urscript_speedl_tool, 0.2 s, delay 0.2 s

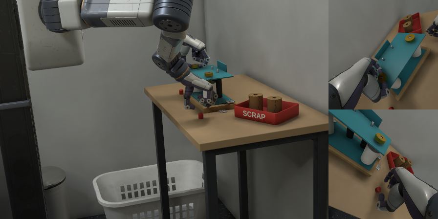R 82 509 1715, 0 100 0, 98 0 22, 22, tips 16 21 106, 17 73 108, 7 43 74, -10 40 66, -22 39 59. L 84 427 1978, -1 100 1, -99 -1 16, 12, tips 17 -28 107, 18 -65 108, 6 -44 63, -10 -41 57, -22 -41 51. Base. Camera 540, -2 28 96, 100 8 0

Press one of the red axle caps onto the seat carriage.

speedl(in_tool([0.000, 0.000, 0.000, 0.00, 0.00, 0.00]), a=5) # right
rq_move(196) # right
set_thumb([0.000, 0.000, 0.000]) # right
set_index([0.000, 0.000, 0.000]) # right
set_middle([0.000, 0.000, 0.000]) # right
set_ring([0.000, 0.000, 0.000]) # right
set_little([0.000, 0.000, 0.000]) # right
speedl(in_tool([0.002, 0.001, 0.000, -0.01, -0.01, 0.66]), a=5) # left
rq_move(255) # left
set_thumb([0.000, 0.000, 0.000]) # left
set_index([0.000, 0.000, 0.000]) # left
set_middle([0.000, 0.000, 0.000]) # left
set_ring([-0.002, -0.006, -0.004]) # left
set_little([0.000, 0.000, 0.000]) # left
set_base([0.000, 0.000, 0.00])
